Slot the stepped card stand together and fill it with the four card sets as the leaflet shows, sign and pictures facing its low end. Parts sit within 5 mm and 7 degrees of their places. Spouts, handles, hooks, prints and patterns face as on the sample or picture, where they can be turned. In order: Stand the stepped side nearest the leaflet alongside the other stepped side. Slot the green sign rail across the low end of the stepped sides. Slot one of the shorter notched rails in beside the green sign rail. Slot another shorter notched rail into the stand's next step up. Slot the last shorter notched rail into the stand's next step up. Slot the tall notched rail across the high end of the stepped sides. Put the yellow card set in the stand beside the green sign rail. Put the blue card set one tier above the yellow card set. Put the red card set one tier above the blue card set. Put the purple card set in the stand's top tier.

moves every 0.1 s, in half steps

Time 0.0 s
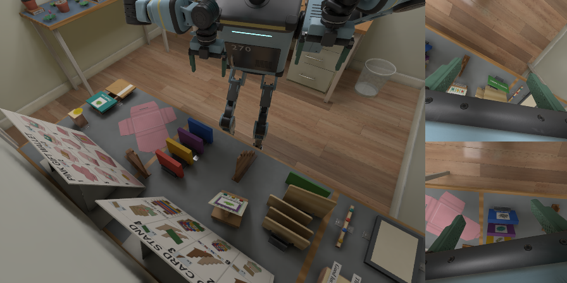C552 R492633435500600500595500470110e427591475 L578606403500600500595500470110e645568439

hold
B504502498
B513505494
B525510489
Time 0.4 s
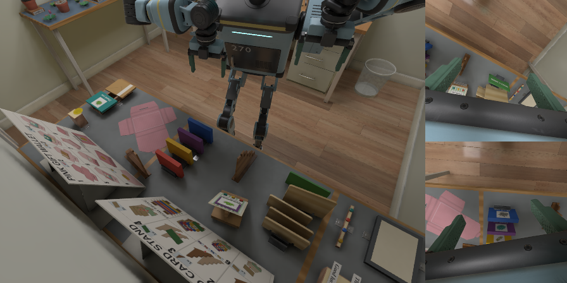C552 R491633433500600500595500469110e427591473 L577606400500600499595499469110e645568436

B537515485
B547519481
B552521478
B555523476
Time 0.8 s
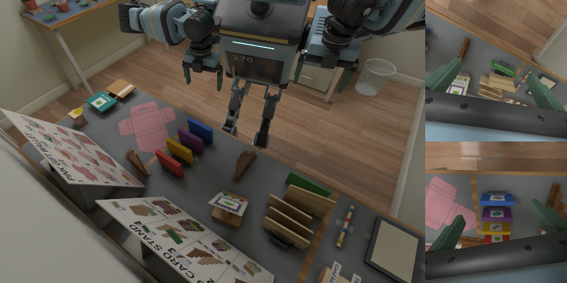C552 R488633413500600500593500463110e426591459 L571606375500600500593500463110e641568410

B555522476
B552521478
B545518481
B536514485
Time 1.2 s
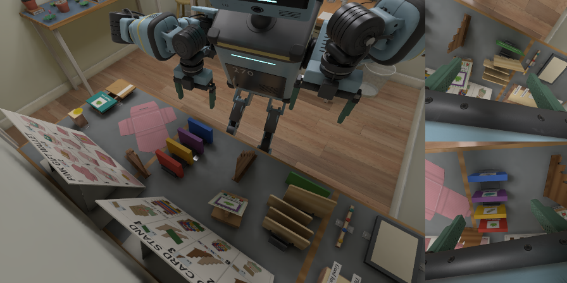C552 R482634393500600501590500457110e423591443 L563607349500600500590500457110e635568379

B524510489
B512505494
hold
hold
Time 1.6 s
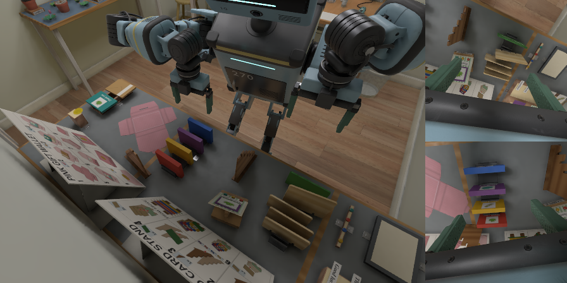C552 R480633389500600500590500456110e422591438 L560606345500600500590500456110e632568369

hold
hold
hold
hold
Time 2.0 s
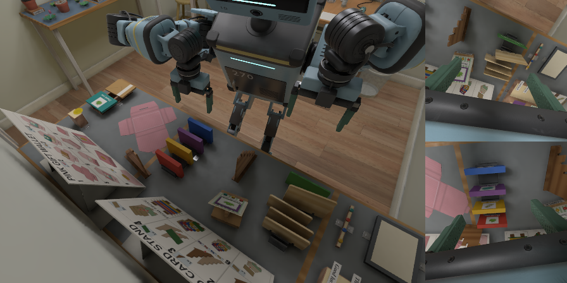C552 R480634390500600500590500456110e422591439 L560606345500600500590500456110e632568370

hold
R498500500500502500460 L502500500
R489504496500510500460 L507506496500504500500
R478506490500520500460 L517512491500508500500
R460510485500536500460 L529520484500516500500
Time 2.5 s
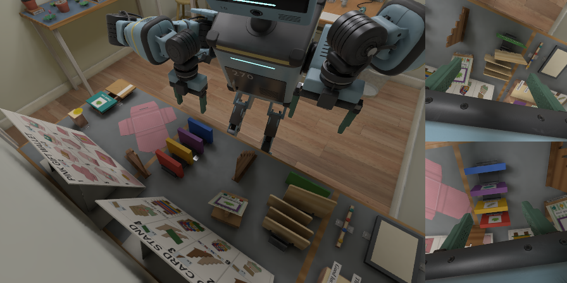C552 R478634389500600500586500449076e421591440 L562607344500600500588500453110e634569370

R443516481500550500460 L542528477500522500500
R432518475500560500467 L555534471500528500500
R427520472500566500500e486506521 L561538468500532500500
R427520472500566500500 L557536468500528500500
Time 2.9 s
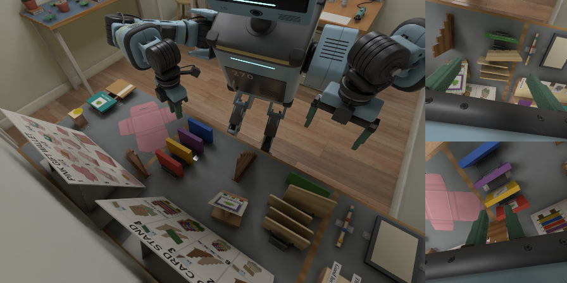C552 R464638383501600500556500417028e418594444 L574615338500600500577500436110e643577369

R428520473500566500500 L548530474500524500500
R426520474500566500500 L533522481500518500500
R425520472498566502500 L522514488500512500500
R425520472498568502500 L511506494
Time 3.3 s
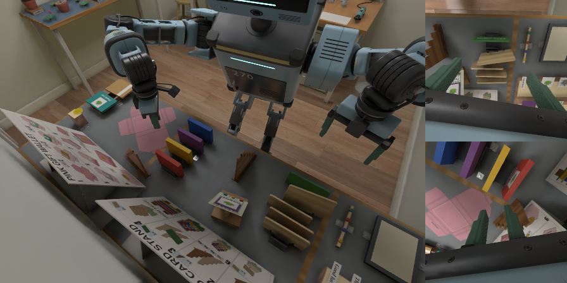C552 R447642377500600500508500400028e415596447 L582620334500600500567500425110e649583370

R428520473500566500500e497504505
R426520474500566500500
R427518472500564500500
R434520474500560500500
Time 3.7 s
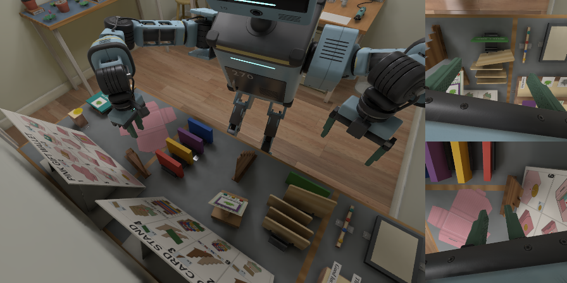C552 R431647371501600500458501409028e415598446 L582620334500600500567500425110e649583370

R440516477500556502500
R454512483500542502500
R469508490498526500500
R485504495498512500500
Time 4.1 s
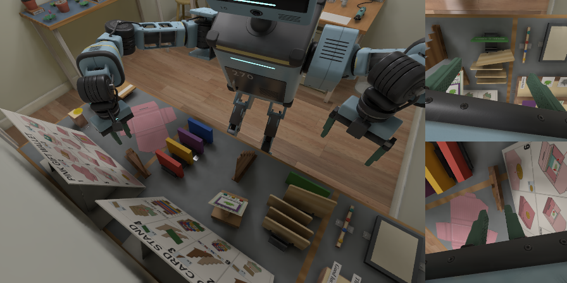C552 R420650367500600500431500428028e416600444 L582620334500600500567500425110e649583370

hold
hold
hold
hold
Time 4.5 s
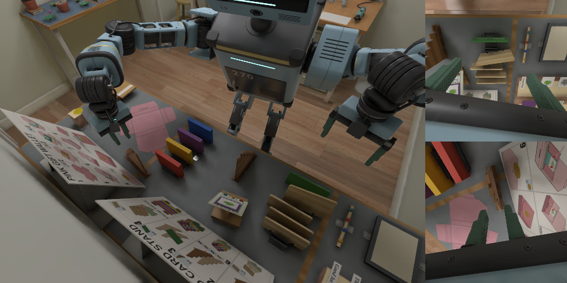C552 R420650367500600500430500429028e416600444 L582620334500600500567500425110e649583370

R502514502
R504532501
R504556501
R504574501500498502500e494526501
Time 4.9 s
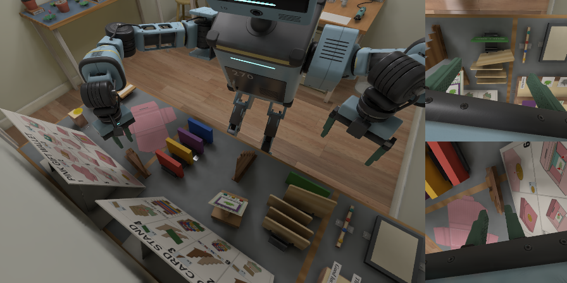C552 R420657367500600500430500429028e415603444 L582620334500600500567500425110e649583370

R502582500e496526499
R500578500
R500562500
R500538500
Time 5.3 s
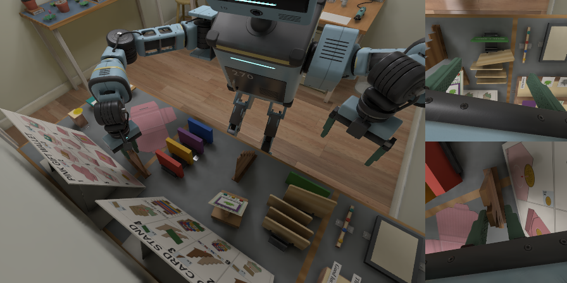C552 R421673367499600500431500428028e414609444 L582620334500600500567500425110e649583370

R500518500
hold
hold
R500500500500500500472
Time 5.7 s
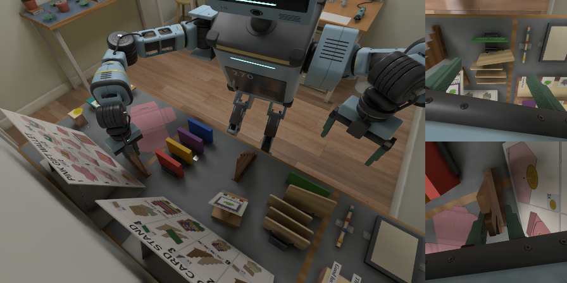C552 R421676367499600500431499428028e414610443 L582620334500600500567500425110e649583370

hold
hold
hold
hold
hold
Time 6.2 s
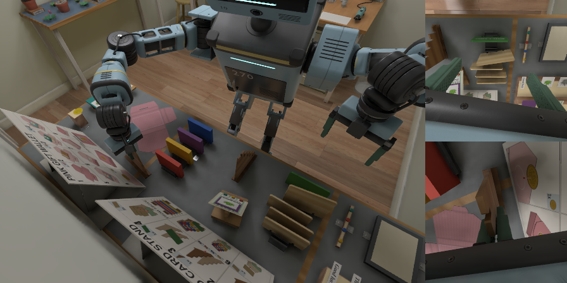C552 R421676367499600500431500428005e414610443 L582620334500600500567500425110e649583370

R500486500
R500470500
R504444499500502500500
R514424499500506500500
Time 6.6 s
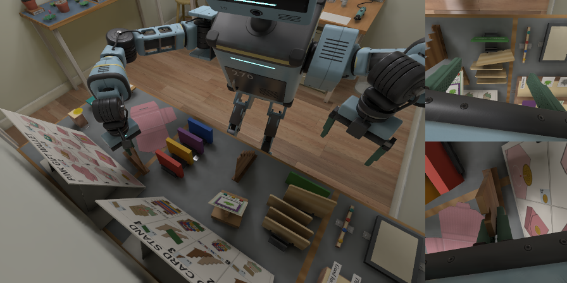C552 R421667367499600500430499429005e414608444 L582620334500600500567500425110e649583370

R532412496500514500500
R548414495500522500500
R562430492500528500500e519458484
R573448490502532500500e524460479
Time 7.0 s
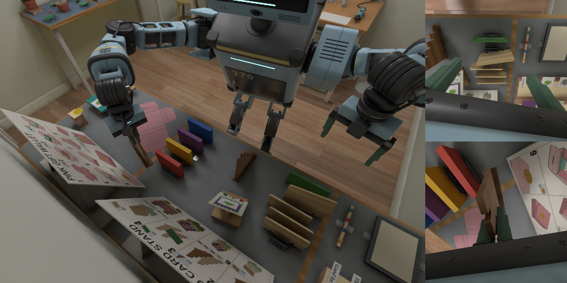C552 R433650366499600500418499443005e417599442 L582620334500600500567500425110e649583370

R577466489502534500500 L500500500
R577478489500536500500
R577490489500536500500
R577494489500534498500
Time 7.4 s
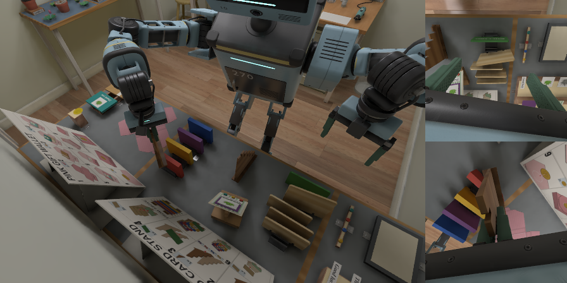C552 R450646363499600501406500467005e423594436 L582620334500600500567500425110e649583370

R578498491500536498500
R578498493500536500500
R577498495500536500500
R577498499500536500500e532480475
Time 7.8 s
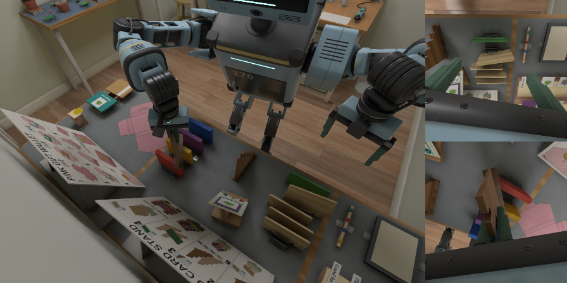C552 R467646362500600501400500494005e429591430 L582620334500600500567500425110e649583370

R576500501500534500500
R576498505500536500500
R575498510500536500500
R576498516500536500500
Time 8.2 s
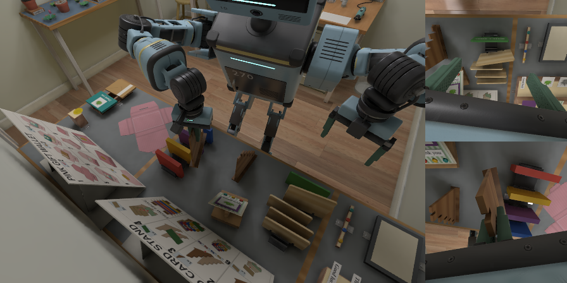C552 R484645364500600501402499521005e436587425 L582620334500600500567500425110e649583370

R576500522500536500500
R575502528500536498500
R574518532500534498500
R570536533500532500500e529490484
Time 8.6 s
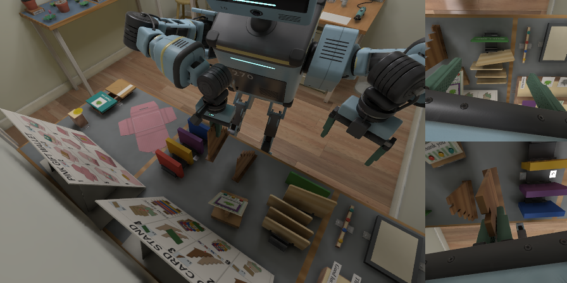C552 R501648370500600500411500546005e443584421 L582620334500600500567500425110e649583370

R556562528500528500500e528504478
R540582519500520500500e520522476
R523590512502512500500e513534475
R511582506500506500500e506534480
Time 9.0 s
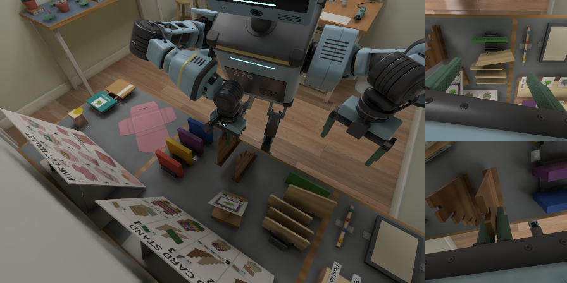C552 R509666374500600501418499558005e448588416 L582620334500600500567500425110e649583370

R505560503e503530485
R502538502e502518491
R500518500e503508495
Re498502500
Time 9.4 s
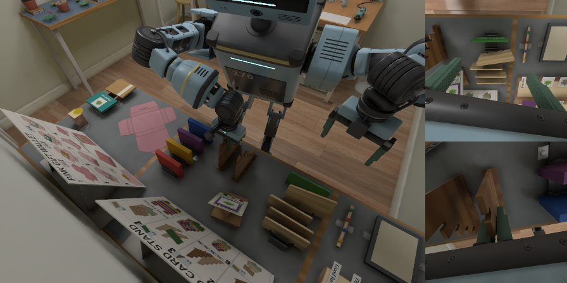C552 R509673374500600500419500558005e448592414 L582620334500600500567500425110e649583370

hold
hold
R500506498
R500510498
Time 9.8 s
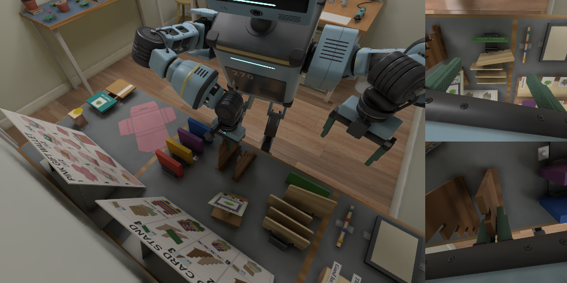C552 R509674374500600500419500558005e448593414 L582620334500600500567500425110e649583370

R500510500
R500508500500500498500
hold
hold
hold
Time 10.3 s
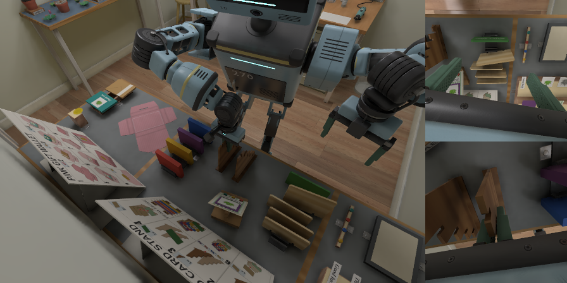C552 R509676374501600500419500558005e448594413 L582620334500600500567500425110e649583370

R500500500500500500523
hold
hold
hold
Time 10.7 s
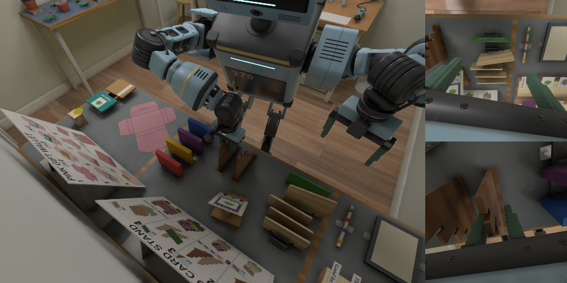C552 R509676374501600500419500558028e448594413 L582620334500600500567500425110e649583370

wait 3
L502500500
L506500499
L512498498500498498500
L516498497498496498500
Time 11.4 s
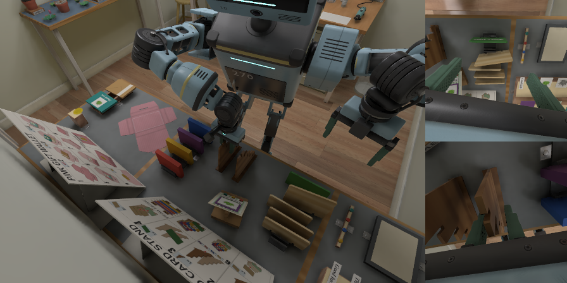C552 R509676374501600500419500558028e448594413 L584620333500600499567499426110e649583370

L520498496498496500500
L526498497498496500500e515500513
L530496496498494498500e518496519
R500500500 L532496496498494498500e518498519
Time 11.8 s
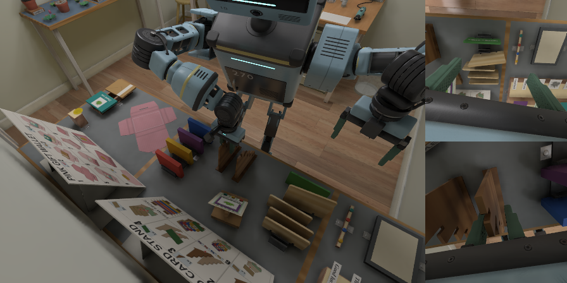C552 R509676374501600500419500558028e448594413 L590619333501600498570498429110e653584373

L536498495500494500500e520502518
L538500497500492500500e524506520
L540500498498492500500e525506522
L542502498498494502500e527510525
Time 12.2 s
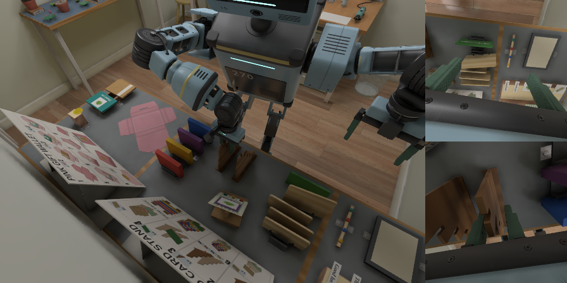C552 R509676374501600500419500558028e448594413 L599619332500600497574498433110e658585377

L545504499498494502500e527512525
L545506499500492502500e527516523
L543508502501492504500e527518523
L541512502501494504500e527520523
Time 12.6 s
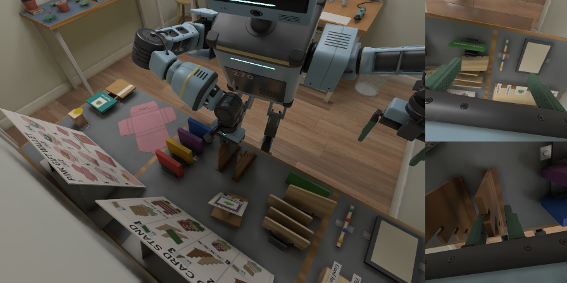C552 R509676374501600500419500558028e448594413 L609621332497600497578500437110e664588383

L540516504501496504500e527526521
L538520505503496506500e524528520
L533522504503496506500e524534518
L527524505503498506500e521536514
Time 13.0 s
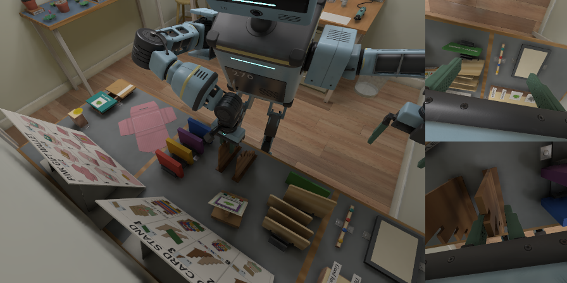C552 R509676374501600500419500558028e448594413 L617625333493600498579504439110e670595387

L522526506504500507500e519536513
L517528505504502507500e514536507
L511530504504504507500e511538504
L503532504504506507500e508540500
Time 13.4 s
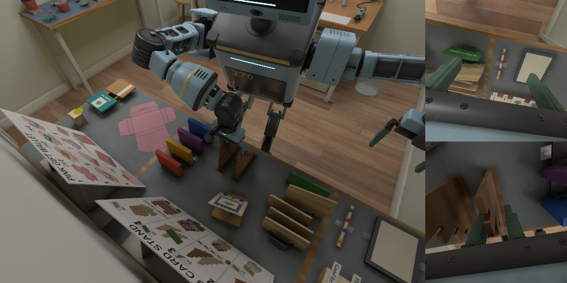C552 R509676374501600500419500558028e448594413 L620632334487599501578511438110e673604389

L494532503504508507500e503540493
L488530502504510507500e500540490
L484528501504510507500e500536488
L478528500504512507500e493534485
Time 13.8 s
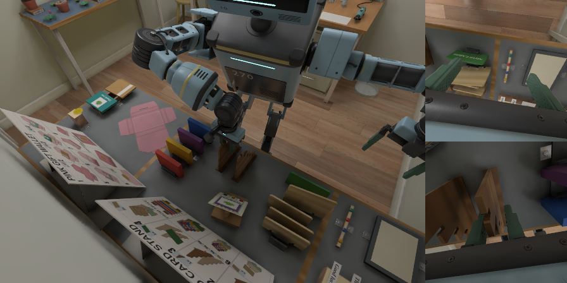C552 R509676374501600500419500558028e448594413 L617638335481598505572517433110e673613387

L471526500503516506500e492536479
Re502496502 L467524500503516504500e485532474
L465518499501516504500e487524474
L461514499498518502500e482522471
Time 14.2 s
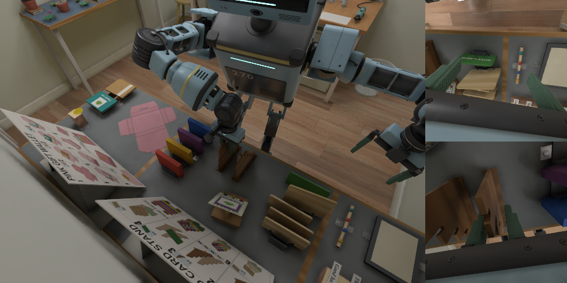C552 R509676374501600500419500558028e448594413 L610643334479597509562520424110e670619382

L459510500498520500500e477518468
L459508500498520500500e478510470
L459506500498520498500e478504472
L459502500496520499500e473502469
